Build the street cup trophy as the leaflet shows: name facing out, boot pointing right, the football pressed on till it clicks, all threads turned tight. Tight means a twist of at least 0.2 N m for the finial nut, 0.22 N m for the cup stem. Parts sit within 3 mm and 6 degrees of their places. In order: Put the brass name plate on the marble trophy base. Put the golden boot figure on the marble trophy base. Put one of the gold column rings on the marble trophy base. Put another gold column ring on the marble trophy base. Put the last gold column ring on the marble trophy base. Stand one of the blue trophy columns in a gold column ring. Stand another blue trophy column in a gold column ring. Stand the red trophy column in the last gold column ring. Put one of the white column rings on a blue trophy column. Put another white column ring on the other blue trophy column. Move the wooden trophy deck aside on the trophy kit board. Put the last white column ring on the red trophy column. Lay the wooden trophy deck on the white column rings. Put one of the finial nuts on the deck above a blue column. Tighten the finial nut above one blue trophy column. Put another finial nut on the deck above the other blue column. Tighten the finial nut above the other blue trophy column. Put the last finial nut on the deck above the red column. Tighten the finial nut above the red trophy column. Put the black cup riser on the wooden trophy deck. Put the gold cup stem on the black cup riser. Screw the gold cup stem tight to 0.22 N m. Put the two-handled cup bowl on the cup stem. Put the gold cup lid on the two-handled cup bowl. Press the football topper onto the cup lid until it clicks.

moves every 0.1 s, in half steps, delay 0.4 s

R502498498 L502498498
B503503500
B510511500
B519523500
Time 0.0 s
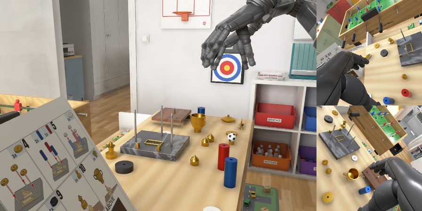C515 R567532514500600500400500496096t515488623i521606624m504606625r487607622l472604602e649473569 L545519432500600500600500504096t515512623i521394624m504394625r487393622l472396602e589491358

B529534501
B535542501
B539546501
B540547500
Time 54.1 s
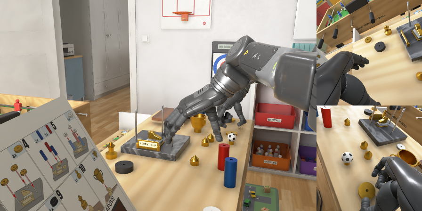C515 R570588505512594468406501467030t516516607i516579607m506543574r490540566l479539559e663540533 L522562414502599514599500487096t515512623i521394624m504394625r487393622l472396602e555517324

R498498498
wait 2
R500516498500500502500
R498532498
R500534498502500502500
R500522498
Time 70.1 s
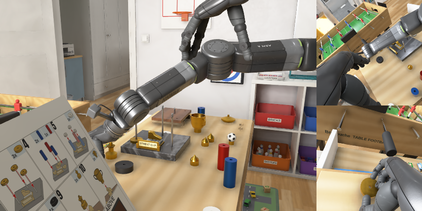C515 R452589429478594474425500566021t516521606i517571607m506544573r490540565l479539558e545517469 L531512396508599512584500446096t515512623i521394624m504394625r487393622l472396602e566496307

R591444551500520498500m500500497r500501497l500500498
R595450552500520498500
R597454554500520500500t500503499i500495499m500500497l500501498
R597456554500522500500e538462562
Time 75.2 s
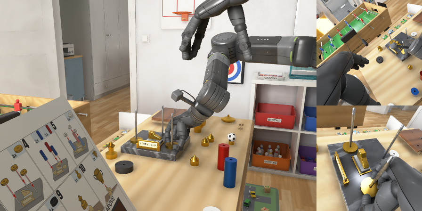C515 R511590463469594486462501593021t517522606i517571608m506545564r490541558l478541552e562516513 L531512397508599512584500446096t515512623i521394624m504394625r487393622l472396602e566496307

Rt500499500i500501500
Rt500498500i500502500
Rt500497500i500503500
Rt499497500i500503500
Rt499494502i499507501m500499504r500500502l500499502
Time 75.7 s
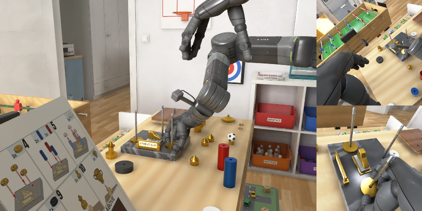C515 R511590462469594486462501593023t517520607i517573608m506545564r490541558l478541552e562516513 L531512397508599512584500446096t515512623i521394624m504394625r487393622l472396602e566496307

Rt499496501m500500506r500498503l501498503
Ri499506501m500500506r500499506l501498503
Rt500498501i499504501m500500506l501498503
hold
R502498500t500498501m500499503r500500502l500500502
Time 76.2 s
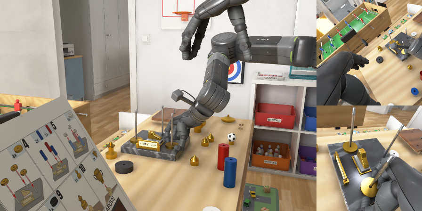C515 R511590462469594486462501593031t516515608i516578608m506544568r490540560l479540555e562516513 L531512397508599512584500446096t515512623i521394624m504394625r487393622l472396602e566496307

Rr500500502
R502498500i499502501m500500501l500500502
R502484500
R502460500l500500501
R500428498i500499500
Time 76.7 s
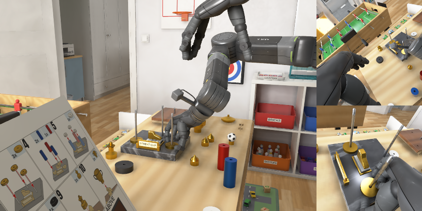C515 R511590462469594486462501593032t516514608i515580609m506543574r490540565l479539558e562516513 L531512397508599512584500446096t515512623i521394624m504394625r487393622l472396602e566496307

R500402498t500501500e512450511
R502392498i501498499e514448511
R502398500e516450512
R504422511502498500500i500499500e519464514
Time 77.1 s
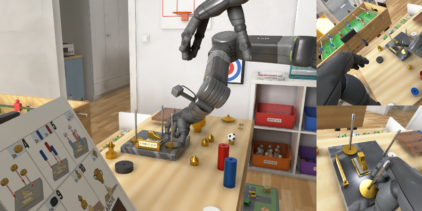C515 R511581462469594486462501593034t516513609i515581610m506544574r490540566l478539559e563513514 L531512397508599512584500446096t515512623i521394624m504394625r487393622l472396602e566496307

R508448528
R516472557500496500500
R524486585500492500500
R530492607500490500500
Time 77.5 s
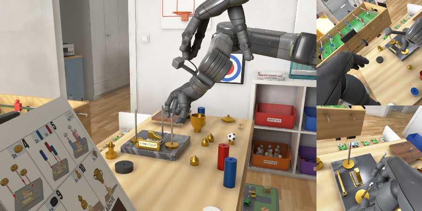C515 R511563464469594486461501592032t516515609i516580609m506544574r490540566l478539559e566504516 L531512397508599512584500446096t515512623i521394624m504394625r487393622l472396602e566496307

R532496614500490500500
R532500616500492500500e621528574
R530504613500492500500e624532562
R530506613502490500500e625538548
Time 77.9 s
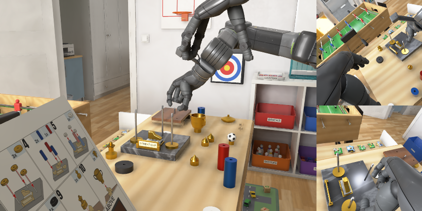C515 R516561481470594485457501590032t516515609i515579609m506544574r490540566l478539559e580505529 L531512397508599512584500446096t515512623i521394624m504394625r487393622l472396602e566496307

R532508616502490500500
R532510616502490500500
R532512614500492500500
R531514611500492500500e602540504
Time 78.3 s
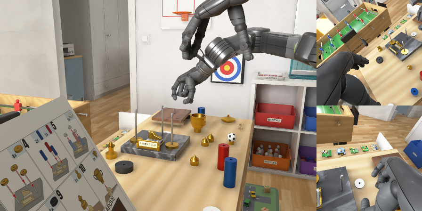C515 R521562500471594483452501588032t516515609i515579609m506544574r490540566l478539559e603511542 L531512397508599512584500446096t515512623i521394624m504394625r487393622l472396602e566496307

R531518611500492500500e592538500
R531524611502490502500e581538493
R531526611502490502500
R531534609502490500500
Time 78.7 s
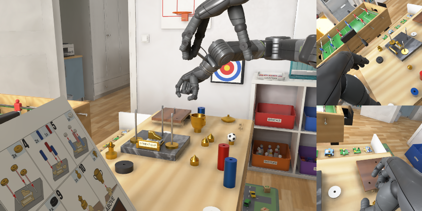C515 R527564523472594481447501585032t516515609i515579609m506544574r490540566l478539559e625519545 L531512397508599512584500446096t515512623i521394624m504394625r487393622l472396602e566496307

R530540607500492500500
R528552598502492500500
R524564587502494500500e518510494
R518568565502494500500e504504499
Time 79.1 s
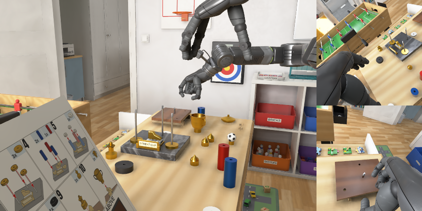C515 R532570545473594479441501581032t516515609i515579609m506544574r490540566l478539559e639525544 L531512397508599512584500446096t515512623i521394624m504394625r487393622l472396602e566496307

R510562537e494500501
R505544513e494500501
R502520502e496500501
R500502500
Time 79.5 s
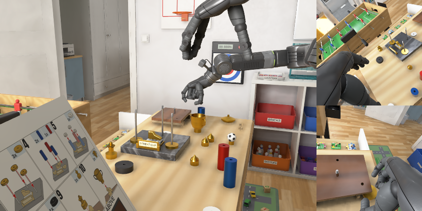C515 R537584563474594478437500578032t516515609i515579609m506544574r490540566l478539559e643526543 L531512397508599512584500446096t515512623i521394624m504394625r487393622l472396602e566496307

R502498498
hold
hold
hold
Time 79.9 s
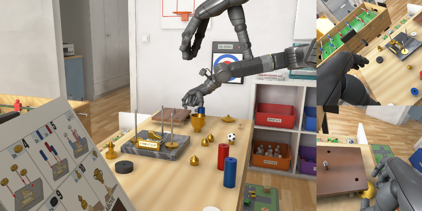C515 R537588564473594478437500577032t516515609i515579609m506544574r490540566l478539559e642526543 L531512397508599512584500446096t515512623i521394624m504394625r487393622l472396602e566496307

R500496498
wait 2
R497506497t500502500i500498500
R492516498t500505499i501495499m500500498r500500498l501501499
R494522499t500502500i500498500m500500499r501500500l501501500
R496520499t500504499i500496499m500500498r500500498l501501499
R500516498t500498499i500503499m500500501r500500501l500500501
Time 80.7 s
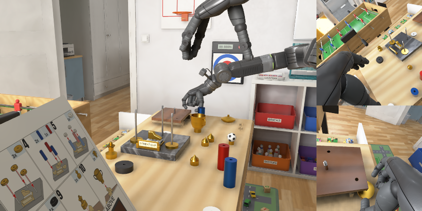C515 R537589564473594478437500578031t516515609i515579609m506544574r490540566l478539559e642525543 L531512397508599512584500446096t515512623i521394624m504394625r487393622l472396602e566496307

R500512498
R502508498i500503499
R500504498m500500501
hold
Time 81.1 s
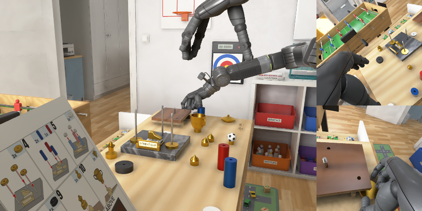C515 R536594564474594478437500578027t516518608i516576608m506544573r490540565l479539559e639525544 L531512397508599512584500446096t515512623i521394624m504394625r487393622l472396602e566496307

hold
R502498498
hold
hold
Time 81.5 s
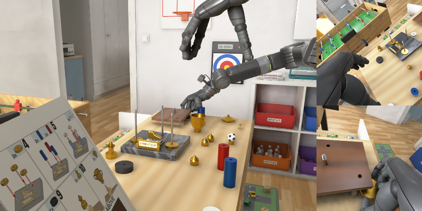C515 R536595564474594478437500578030t516516607i516578607m506544574r490540566l479539559e639524544 L531512397508599512584500446096t515512623i521394624m504394625r487393622l472396602e566496307

R500500498t500504499i500495500
R500502498
Rt501504499i501495500
Rt501504500i501495500
R502496498i501495500
R503492503t500500501i499500500e500492502
R510490519t500500499i500498499m500500499l500500499
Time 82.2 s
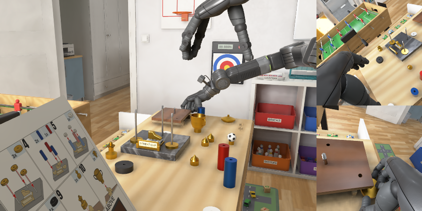C515 R536596564474594478437500578024t516519606i516574608m506544574r490540566l479539559e638524544 L531512397508599512584500446096t515512623i521394624m504394625r487393622l472396602e566496307

R515490536t500502499i501497499m500500497r500500497l500500497
R514490532i501497499l501500497
R505486513t500504499i500496499m500500497r500500497
R502468500t500504499i500495499m500500497r500500497l501501498
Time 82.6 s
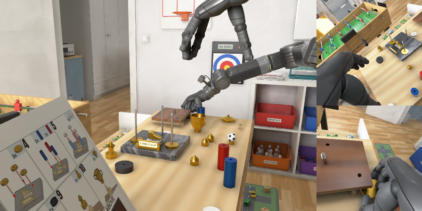C515 R537595566474594478437500577022t517520607i517572608m506544574r490540566l478539559e639523544 L531512397508599512584500446096t515512623i521394624m504394625r487393622l472396602e566496307

R501446496m500500497l500500498
R499428494m500500497r500500497l500500498
R495424485m500500497r500501497l500500498
R484426462500498500500
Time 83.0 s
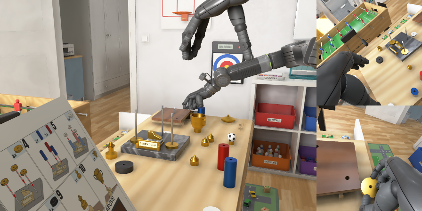C515 R538592569474594478437500577021t517521606i517571607m506544570r490540562l479540556e640523544 L531512397508599512584500446096t515512623i521394624m504394625r487393622l472396602e566496307

R473430435m500500497l500501498
R464438410e480498506
R459446399500498500500m500501498r499501499l500501499e470498506
R456456394e458494505
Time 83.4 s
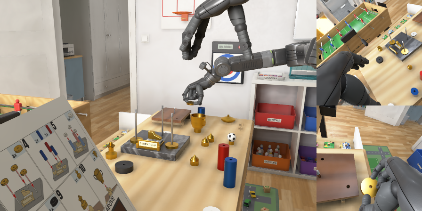C515 R537579567473594478437500577021t517521607i517571608m506544567r490541559l479540554e643523543 L531512397508599512584500446096t515512623i521394624m504394625r487393622l472396602e566496307

R456462394e449490507
R456466392500498500500
R455468390
R455470390498496500500
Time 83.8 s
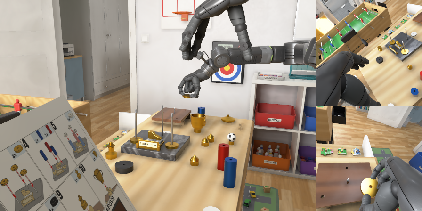C515 R529569549474594478436500577021t517521607i517571608m506544564r490542558l478541552e637522544 L531512397508599512584500446096t515512623i521394624m504394625r487393622l472396602e566496307

R455472390
R457474390
R457476388500498500500
R457478388500496500500e404468481
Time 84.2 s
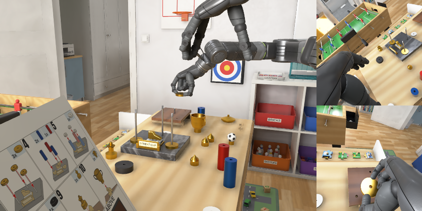C515 R519562525474594478435500576021t517522607i517571608m506545564r490542558l478541552e625519545 L531512397508599512584500446096t515512623i521394624m504394625r487393622l472396602e566496307

R457480390e404466473
R457482396e405466467
R463488406
R474500433500498500500
